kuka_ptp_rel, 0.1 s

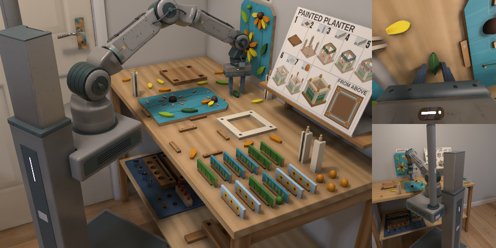R joints 6 59 -28 66 27 61 100, 672 -229 21, 0 0 -100, -71 71 0, 37. Torso joints 470. Base. Camera -777 -992 739, 72 51 -48, 58 -82 -1

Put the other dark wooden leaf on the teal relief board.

PTP_REL {A1 0.07, A2 0.25, A3 0.05, A4 -0.23, A5 0.04, A6 -0.02, A7 0.03}
